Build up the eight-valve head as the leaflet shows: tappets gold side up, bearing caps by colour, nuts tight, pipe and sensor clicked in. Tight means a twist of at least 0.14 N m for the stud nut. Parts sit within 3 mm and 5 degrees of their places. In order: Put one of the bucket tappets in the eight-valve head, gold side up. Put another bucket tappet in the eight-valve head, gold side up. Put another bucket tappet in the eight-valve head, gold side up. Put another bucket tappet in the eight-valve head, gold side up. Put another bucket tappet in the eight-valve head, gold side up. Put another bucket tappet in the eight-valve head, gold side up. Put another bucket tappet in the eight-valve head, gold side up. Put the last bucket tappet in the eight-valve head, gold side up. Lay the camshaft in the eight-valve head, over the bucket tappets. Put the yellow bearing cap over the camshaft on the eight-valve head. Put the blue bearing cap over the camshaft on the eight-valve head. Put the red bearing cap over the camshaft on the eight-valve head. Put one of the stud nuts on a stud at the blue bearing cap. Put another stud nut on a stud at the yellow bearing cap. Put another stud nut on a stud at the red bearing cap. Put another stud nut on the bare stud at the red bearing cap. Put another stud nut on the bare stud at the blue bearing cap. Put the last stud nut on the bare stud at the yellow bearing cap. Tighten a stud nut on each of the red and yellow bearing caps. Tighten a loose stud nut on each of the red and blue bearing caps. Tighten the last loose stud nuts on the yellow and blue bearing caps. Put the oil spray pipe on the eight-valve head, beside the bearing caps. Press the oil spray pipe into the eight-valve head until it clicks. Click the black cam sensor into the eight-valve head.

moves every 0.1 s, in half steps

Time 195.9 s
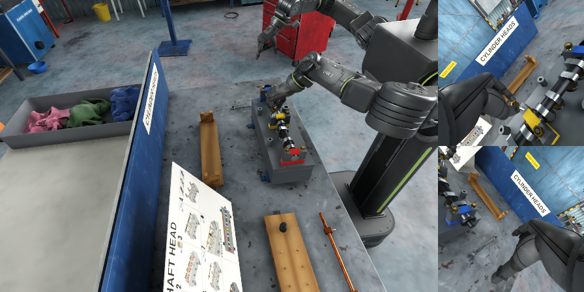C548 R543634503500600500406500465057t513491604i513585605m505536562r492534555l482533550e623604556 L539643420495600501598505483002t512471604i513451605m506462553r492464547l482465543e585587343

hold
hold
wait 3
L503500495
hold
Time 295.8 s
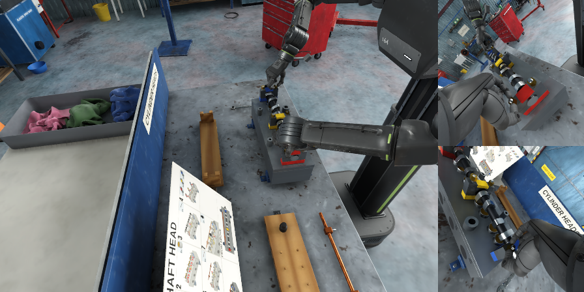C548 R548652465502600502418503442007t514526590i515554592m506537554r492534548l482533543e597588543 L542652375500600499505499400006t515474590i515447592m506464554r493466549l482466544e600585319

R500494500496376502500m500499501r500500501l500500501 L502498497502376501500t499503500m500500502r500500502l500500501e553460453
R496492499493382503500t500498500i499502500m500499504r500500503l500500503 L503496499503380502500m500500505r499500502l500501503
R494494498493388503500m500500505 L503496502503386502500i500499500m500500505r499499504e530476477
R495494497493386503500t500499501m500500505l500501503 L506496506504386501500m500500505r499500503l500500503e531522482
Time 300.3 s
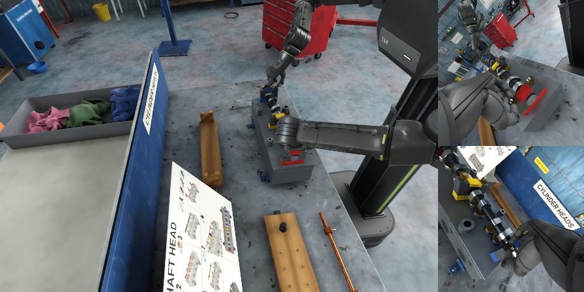C548 R548652465502600501413502451006t515526590i516552592m505537553r492536547l481534544e598589544 L542652375500600499494499400007t515475591i515448592m506463556r492465550l482467546e600586319

R498494499496376502500t500497500 L502496497502374501500t500502500i500496499
R496494499495384504500i500502500m500500501r500500501 L501496498503380502500t500501500i499497499
R493494500495390504500i499501500m500499505r500498503l501499503 L502498501505388503500
R495494497496390502500i499501500m500499506r500499505 L507498504506390502500i500499500m500500501r500500501e528508483
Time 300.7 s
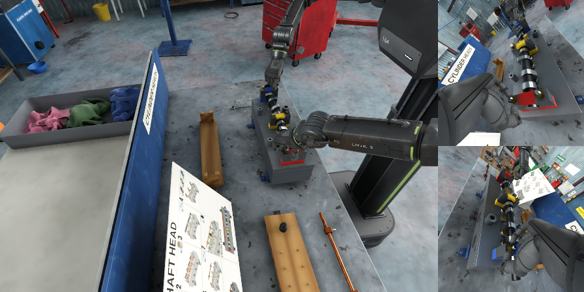C548 R548653465501600502462502408010t515523590i516555591m505537555r492535548l481534544e596583543 L542652374501600497558497419011t514477591i514444591m506463556r492465550l482467546e607579313

R498494496496380502500m500499506r500499503 L507496504506382502500m500500504r500501502l500500501e527542489
R503494492496368499500t500503500i500497500m500500505r500500505l501500504 L503494502502370504500t500497500i500503500m499500506r500501505l501501504
R504494493494358498500t500505500i500495500e428520428 L497492498501356506500t500495500i500504500
R504494493494360498500e425514418 L495492497500358507500i500504500
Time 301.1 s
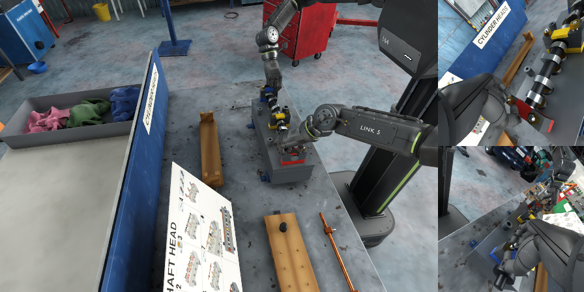C548 R548652465500600501530501404007t515525590i515553592m505536562r492534554l482533549e588585536 L543653375503600499596497473008t515475591i515445592m505463561r492466554l482468549e610586312

R503496495496392499500i500497500l500500501e439506430 L495492497500390507500i500499500m500500501
R503496495498434499500t500501499i501497499 L499494497500432507500
R504496498500474500500t501512493i502488492m500500498r500500499l500500499 L502496497499472504500t500503500i500501500
R506496499502506501500t503521486i505480485m500500497r500500497l500500498 L503498499499504502500t501494496i502509496m500500499r500500499l500499499
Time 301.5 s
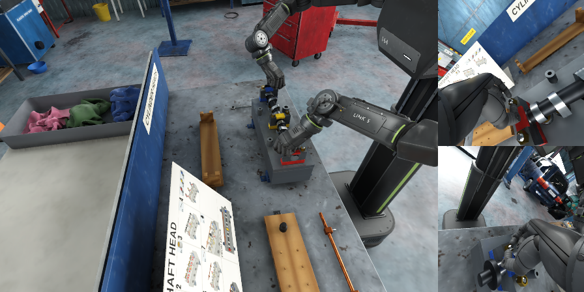C548 R548652464500600499569499428003t515527590i515549591m505536562r492534555l482533550e580586528 L542652375500600500598500520007t514474591i515445592m505463562r492466555l482468550e606591316

R504498501502550501500t503523484i505480484e522492529 L503498499498542499500t502484490i504518490m500500497r500500498l500500498
R503498502502588501500t503522486i505480486m500500497l501500498 L502500501498574499500t503476484i505522484r500500497
R503498502500616500500t503521487i504482488r500500498l501501498 L500498500500596500500t504476484i505521485m500500497l500500498
R503498502500626500500t502518489i503484490m500500497r500500498e561478563 L503500499500608500500t504475483m500500497r500500498l501500498e523462477
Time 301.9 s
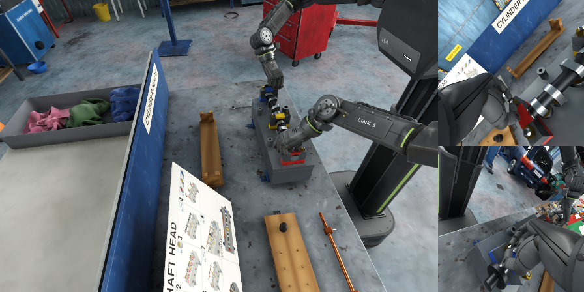C548 R547652465499600500538501408002t515528591i515549591m505536558r492534552l483533547e586584535 L542652375501600500599499489003t514472590i515450590m505463559r492466553l482467548e609588313

R503500502498630499500t502514492i503487493r500500498l500500498 L502500501502610501500i505522484r500500498
R503500502498628499500t501509495i501491496m500500497r500500498l500500498 L500500500502604501500t503481488i504518489l500500499
R505500503497624501500t501506496i501494497r500500498 L500500500502576504500t501494497i501507497m500500501r500500501
R506498502494618501500t501503498i501496498m500500498e537508527 L500500500502546504500t500501500i500501500l500500501
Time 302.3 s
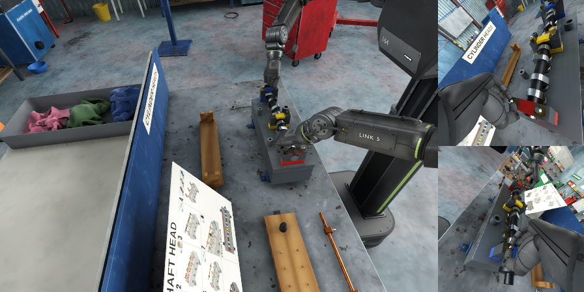C548 R547652465500600503469503405002t514528590i515550592m505536555r492534549l482534545e594580542 L542652375501600500578499437002t515471591i515450591m505463557r492466551l482467546e610582311

R506496499493594503500t500501500i500498499m500500501 L501496498501500503500t500502500i500499500l500500501
R504494498493562503500t500500501i500499500r500500501l500500501 L503490499500456500500t500503500i500498500
R504492498496508502500t501499501i500500499 L503486499500426500500t500503500i500497499
R504488498499454502500t501498500i500501500 L501488498501414503500t500503500
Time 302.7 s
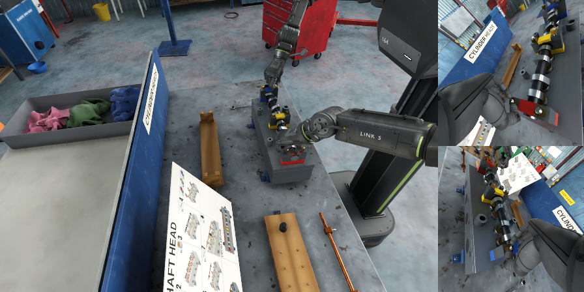C548 R548652465500600500435500424004t513526591i515551592m505536556r492534550l482534545e597583545 L542651375502600500585499447006t515474590i515448590m505463558r492466552l482467547e611583311

R503488499500414500500t501498499i500502499 L499492497501420503500i499497500m500500502r500500501l500500501
R498488499499390502500t501496500i500503500 L498494499502444504500i499498501m500500503r500500502
R498490496497378501500t500497500i499505500m500500503r500500502l500500501e456502466 L500496500501468503500t500501500m500500503l500500501
R500492493494368501500i499503500m500500505l500500502e442516449 Li500499501m500500502r500500502l500500501
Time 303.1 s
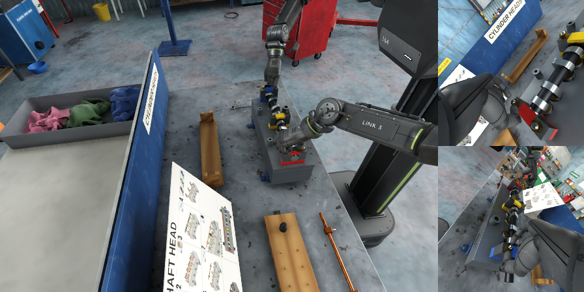C548 R548651466500600502483502402009t514523590i515554592m505536556r492534550l482534546e593581542 L542650374500600500598500479009t515476590i515445591m505463561r492466554l482467548e610586312

R504492491496360499500m500500505l500500502e432518436 Lm500500502l501500501
R506492492494354498500r500500502l500500502e424514420 Ll501500501
R507494493496358499500m500500502e422502412 Ll500500501
R506496494497394498500r500500502l500500501e441492429 Ll500500501
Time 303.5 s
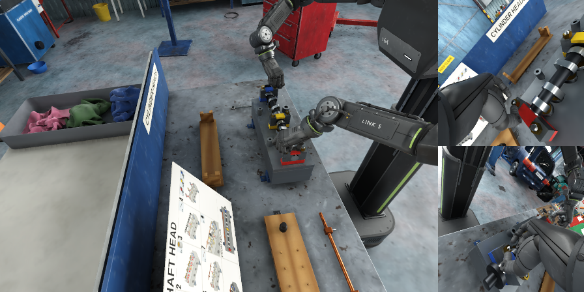C548 R548650465500600500557500418011t514523590i514556591m505536561r492534553l482534548e582583531 L542650374500600500598500482010t515477590i515444591m505464562r492466555l482467549e610586312

R504496498498438499500l500500501
Rr500500502l501499502
L503498502
hold
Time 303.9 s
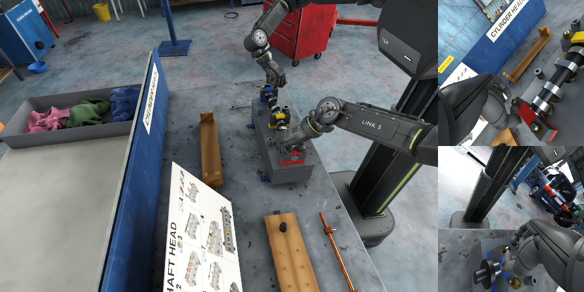C548 R548650464500600499577499436010t514523590i514556591m505536562r492534555l482533550e578581526 L542650374500600500598500482010t515477590i515444591m505464562r492466555l482467550e610586312

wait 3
R502500501 L502500501
L502500501
hold
L502500501
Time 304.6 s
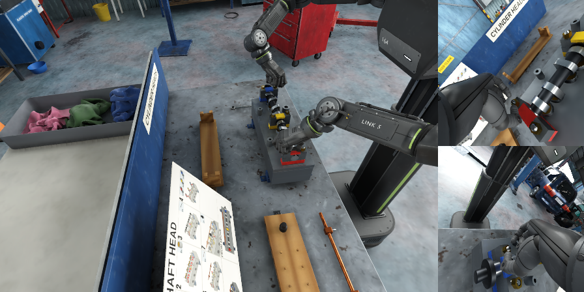C548 R548650465500600499577499436011t514523590i514556591m505536562r492534555l483533550e578581526 L542650375500600500598500482010t515477590i515444591m505464562r492466555l482467550e610586312

R503500499
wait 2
R503508499500484500500e488500482 L502508501500512500500e497494501
R503516499500470500500t500503500i500497500e480496469 L502516501500520500500t500497500i500502500e497492501
R502516501500472500500t501505500i501495500e480496469 L500516500500520500500t500495500i500505500e496494502
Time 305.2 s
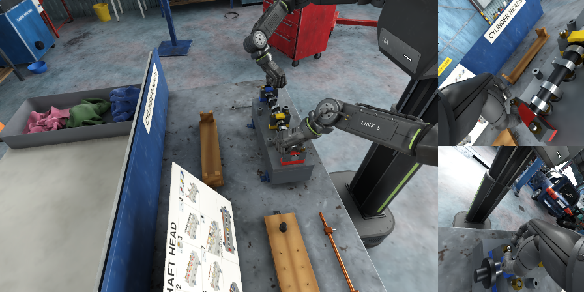C548 R548651464500600499581499441010t514523590i514556591m505536562r492534555l483533550e577581524 L542651375500600500597500477009t515476590i515445591m505464562r492466555l482467550e610586312

Le500500500
Rt500499500i501495500 Lt500502500i501505500
Rt499497500i500495500 Li501505500
Ri500495500 Li501505500
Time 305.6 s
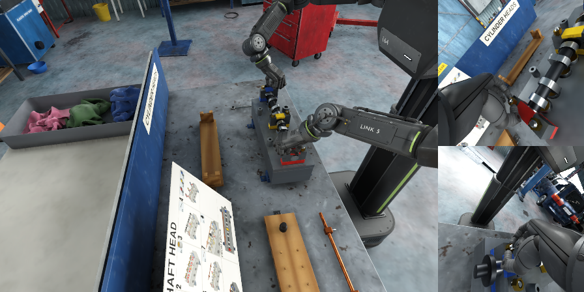C548 R548653465501600499585499448006t514524591i515550592m505536562r492534555l483533550e575581522 L542653375500600500596500472006t514475591i515450592m505464562r492466555l482467550e610586312

Rt501505498i501496498 Lt500495498i500504497
Rt502516493i503487491m500500498r500500498l500500498 Lt502484492i503513490m500500498r500500498l500499498
Rt503525485i505480482m500500497 Lt503476486i505520483m500500497l501500498
Rt504525483i506478480r500500497 Lt503476485i505521483r500500497l501500498
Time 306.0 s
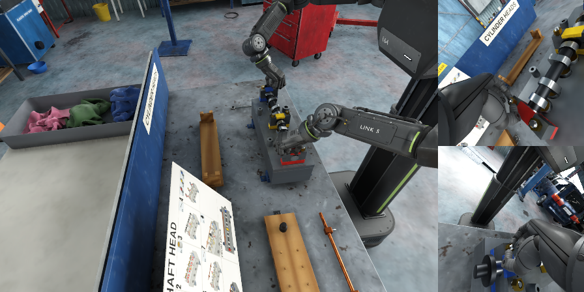C548 R548653464500600500585499447003t514526590i515549591m505536561r492534554l482533549e575581522 L542653375500600500596500472003t515474590i515451591m505463561r492466554l482467549e610586312

Rt505526483i506476480m500500497l501500498 L503498502t502480488i504519486m500500497l501500498
Rm500500497r499500498 L503498502t501484492i504516490m500500497r500500498
R503500499500504500500t505525482r499500498l500500498 L503498502500504500500t500486492i503515490r500500498l500500498
R503500499500524500500i506475479m500500497r500500498l500500498e507492512 L503500502500524500500t501483490i504518488m500500497r500500498l500500498
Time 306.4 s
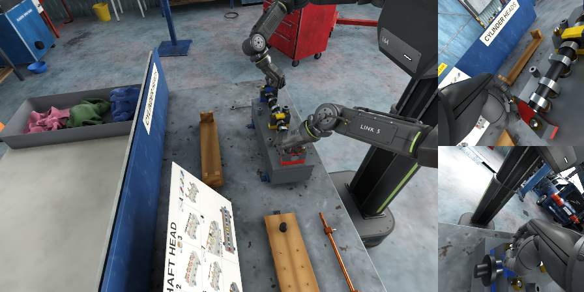C548 R548653465500600500585499447002t514528590i515549592m505536557r492534551l483533547e575581522 L542653374500600500596500471002t515473590i515451592m505463557r492466551l483467546e610586312

R503500499500548500500 L502500504500546500500t502481488i505520485r500500498
R502500501500566500500m500500498r500500498l500500498 L502500504500562500500t502478486i505522483m500500498r500500498l500500498
R502500501500576500500 L502500504500568500500t502476484i506523481m500500498r500499498l500499499e488472504
R502500501500580500500m500501498r500501498l500501498 L502498504502558501500t502475482i506524479l500499499
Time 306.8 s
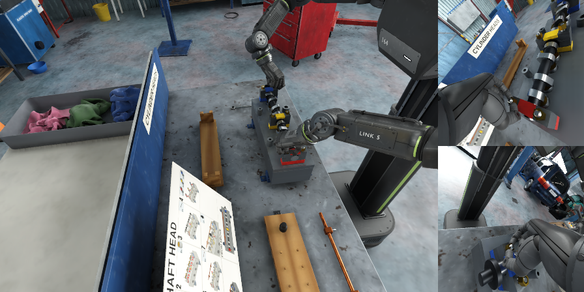C548 R548653465500600500565500424002t514528590i516549592m505536554r492534549l482533545e579580528 L542653375501600500584499445002t516472590i515451592m505463555r492466549l482467544e610583311

R502500501500578500500e534492542 L503498502501546503500m500499498
R503500499500564500500 L503498502501536503500r499499499l500499499
R503500499500548500500 L503498502499530502500
R503500499498536499500m500501500r499501499l500501499 L502500504500528500500
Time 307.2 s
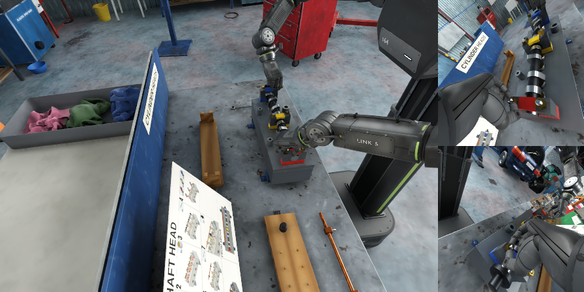C548 R548653465500600500533500406002t513528590i516549592m505537553r492535548l482534543e584578534 L542653375500600500569500428002t516472590i515451592m505462553r492465548l482465543e609580312

R502500501499530502500 L502500504500528500500
R502500501499528502500 L502500504500530500500
R502500501500528500500 L504500505500530500500
R502500501500528500500e506490506 L505500503500530500500
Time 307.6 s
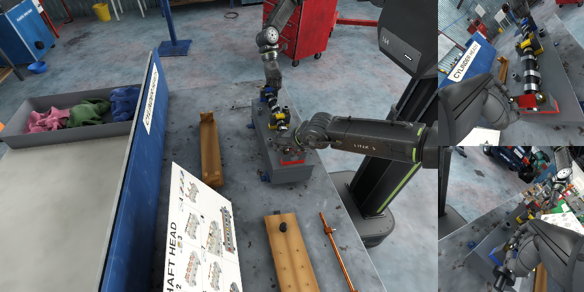C548 R548653465500600499517500401003t512528590i516549592m505538553r491535547l482535543e587578537 L542653375500600500557500418002t517472590i515451592m505462553r491465548l482465543e608581312

R502500501500528500500 L505500503500528500500
R502500501500528500500 L505500503500528500500
R502500501500528500500 L504500505500528500500
R502500501500528500500 L505500503500530500500
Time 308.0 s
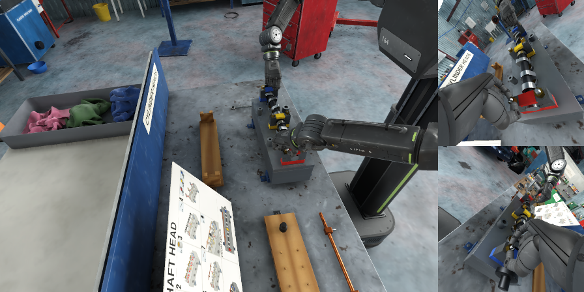C548 R548653465500600499502499400003t511528590i516549592m505538553r491535547l482535543e588576538 L542653375500600500544500410002t517472590i515451592m505462553r491465548l482465543e607583313

R502500501500530500500t508525481r500501500 L505500503500530500500
R502500501500530500500 L505500503500530500500
R502500501500528500500 L505500503500530500500
R502500501500528500500 L505500503500530500500
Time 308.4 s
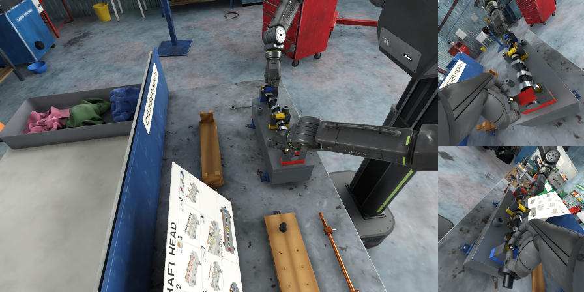C548 R548653465500600499486499401003t511528590i516549592m505538553r491536547l482535543e590574539 L541653375500600500529500404002t517472590i515451592m505462553r491465548l482465543e605585315

R502500501500528500500e504496505 L505500503500530500500
R502500501500528500500e506500506 L505500503500530500500i506525477r500499499e480502516
R502500501500528500500 L505500503498530499500
R502500501500528500500e506504506 L505500503498530499500
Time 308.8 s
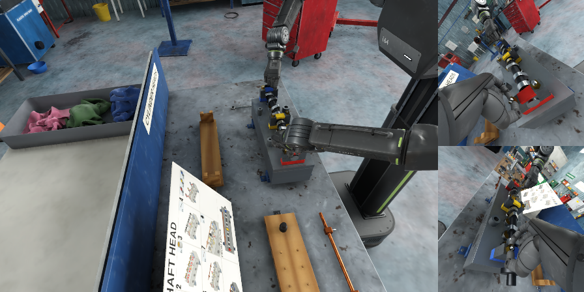C548 R548653465500600499471499404003t510528590i516549592m505538553r491536547l482535543e591573541 L541653375500600500514501401002t519472590i515451592m505462553r491464547l482465543e603585317

R502500501500530500500t510525480i506476479e507510507 L506500502500528500500e487506513
R502500501502530501500 L506500502500520500500t497476481
R501500503502528501500
R499500502500520500500
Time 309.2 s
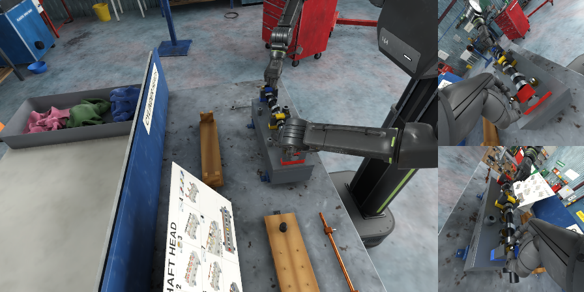C548 R548653465500600500457500410003t509528590i516549592m505538553r491536547l482535543e593574542 L541653375500600500503500400002t519472590i515450592m505462553r491464547l482465543e601586318

R499500502500512500500
hold
Rt512526480i506476480
hold
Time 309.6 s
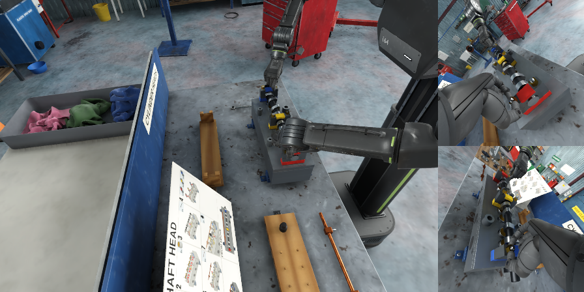C548 R548653465500600500453500412003t509528590i516549592m505538553r491536547l482535543e593575542 L541653375500600500503500400002t519472591i515450592m505462553r491464547l482465543e601586318

hold
R503500499500500500500 L502498501500500500500
hold
hold
Rt513526479
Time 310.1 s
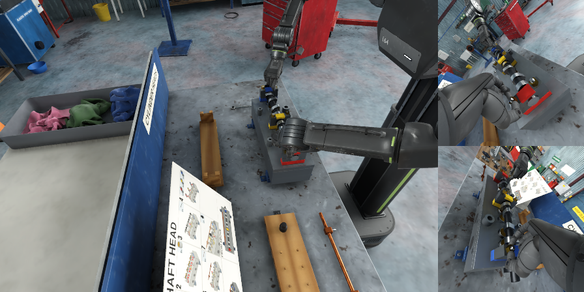C548 R548653465500600499453500412003t509528590i516549592m505538553r491536547l482535543e593575542 L541653375500600500503500400002t519472591i515451592m505462553r491464547l482465543e601586318

R503498499500500500500 L503498499500500500500
Lt495476481i506526476
hold
hold
R502500501502500501500t510521487i503481487 L504500501500500500500t496482487i505521484
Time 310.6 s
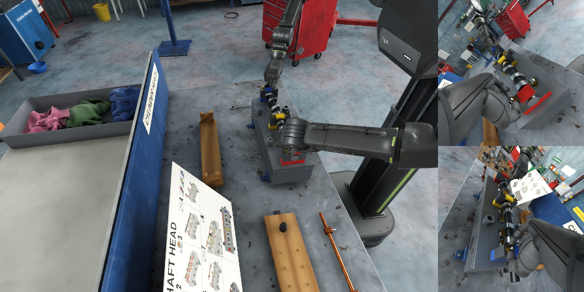C548 R548652465500600499454499411003t509528590i516549592m505538553r491536547l482535543e593574542 L541652375500600500504500400002t519472591i515450592m505462553r491464547l482465543e601586318

R501500503502498501500t504507497i501494497 L506500502t498494497i501507496
Rt500499500i500501500 Lt500501500i500499500
R502498501t500498500 L506498502500500500500t500502500i500498500
R502490501t500498500i499503500 L506490502i500498500
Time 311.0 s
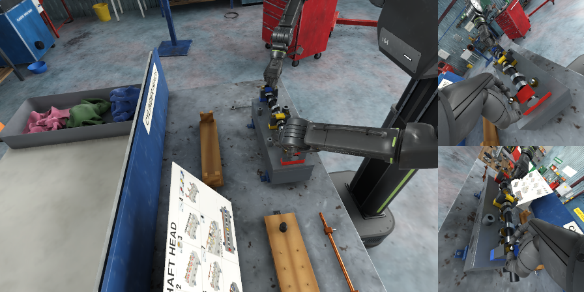C548 R547653465500600500455500411004t509527591i516549592m505538553r491536547l482535543e593574542 L542653375500600500504500400004t519473591i515449593m505462553r491464547l482465543e602586318

R502482501500498500500t500499500i500501500 L503482502
R496474499500488500500t500496500i500504500 L504472508500498500500t500504500i499496500
R488468499500472500500t502496500i499505500m500499504r500498502l500500502 L506464516500494500500t498505500i499495500m500501504r500500503l500500502
R475474498502442501500t504497500i499505499m500500505r500499503l500499503e481516482 L509464540500484500500t497503500i500496499m500502506r500501503l500501503
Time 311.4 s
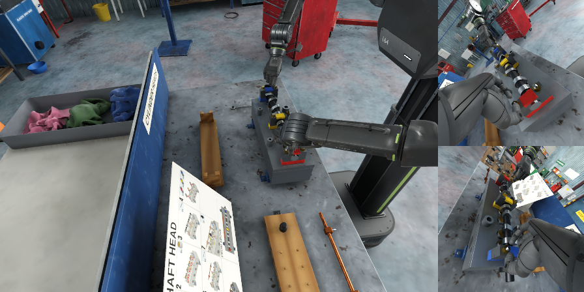C548 R547649465500600500460500408010t510523591i516554592m505538554r491536548l482535543e593573542 L542649377500600500506500400010t519477591i514445593m505463553r492464548l482465543e602584317

R465480496500416500500m500500505r500498506l501498505e463530468 L515468563500476500500t496501500m500501507r500502506l500502505
R455486492498392499500t503500500m500500505l500499503e441542444 L521468591501466498500i500500499m500500505r500501503l500501503
R448486487496378499500m500499504r500500503e423540417 L526466616501456498500m500499504r500500503l500500503
R455492484493386500500t501501500m500499503r500500502l500500501e421528409 L529468633500450500500r500500502
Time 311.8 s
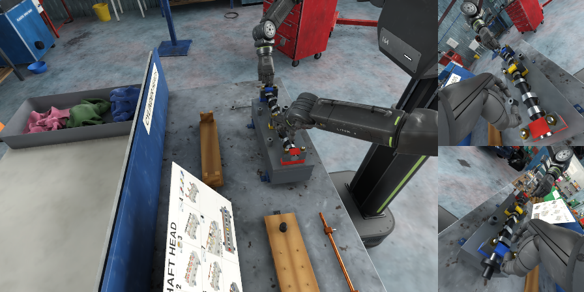C548 R539647465500600502511502401012t514522591i515556591m505537560r491534553l482533547e585578535 L544644389500600499523499403011t515477591i514444591m505464561r492466553l482467548e600580318

R467502488493412500500r500500502e435518418 L534474643502446501500
R481506492497444501500m500500501l501500501 L535494641504448501500r500500502
R492504497499470502500l501500501 L533514630504452501500l501500501
R500502500l500500501 L527530604504462501500r500500501
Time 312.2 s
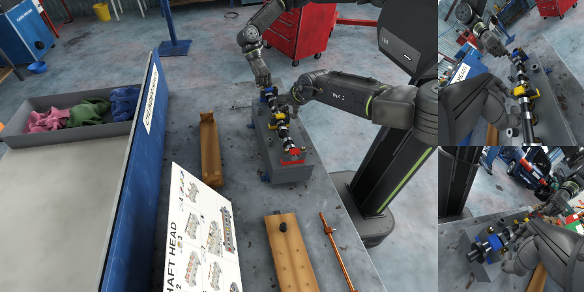C548 R535647463500600499549499413011t514523591i515556591m505537562r491534555l482533548e577580524 L549642411500600499549499413011t515478591i514444591m505463562r492466555l482466549e591575327

Rl500500502 L519536573503472502500
L511530541l500501501
L507518519502492501500
hold
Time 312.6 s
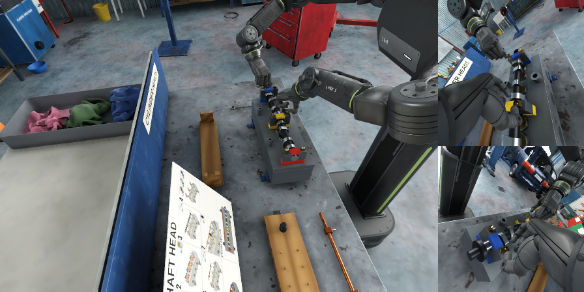C548 R535648463500600499550499414011t514523591i515556591m505537562r491534555l482533550e577581524 L551647420500600500559500419011t515478591i514444591m505463562r492466555l482467550e586581333

hold
hold
L503500499
R502504501 L503506499500502500500
R501510503500502500500 L503512499500504500500
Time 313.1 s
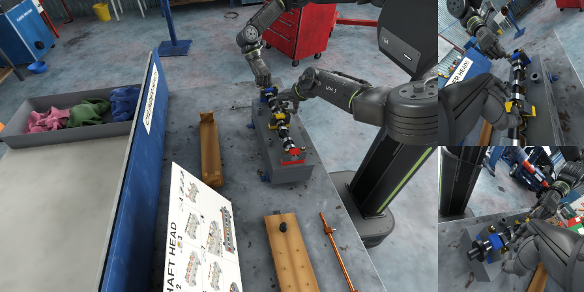C548 R535648463500600499550499414011t514523591i515556591m505537562r491534555l482533550e577581524 L551648421500600500559500419011t515478591i514444591m505463562r492466555l482467550e586581333

R502514501 L503514499
R502514501t500502500i500498500 L503514499t500497500i501503500
R503510499t500504500i500495500 L503510499t500495500i501505500
R503506499t500504500
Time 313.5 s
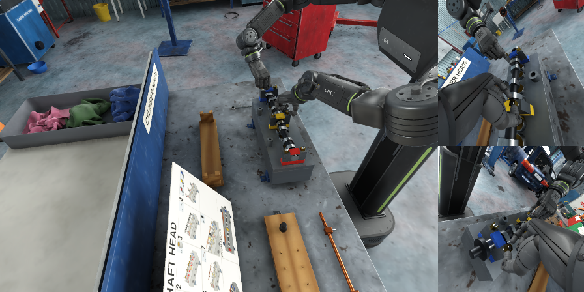C548 R535650464500600499550499413008t514525591i515554591m505537562r491534555l482533550e577582524 L551650421500600500558500419008t515475591i515446592m505463562r492466555l482467550e586583334

Rt500503500i500495500 L501504498t500499500i500504500
R503502499500508500500t500502500 L501504498500506500500t500496497i500505497m500500499r500500499l500500499
R502502501502546501500t500500499i500498499 L503504499500532500500t501486492i502513492m500500497r500500498l501500498
R502502501502590501500t501510494i502489494m500500498r500500498l500500498e538482554 L504502501498562499500t503477485i505519485r500500497
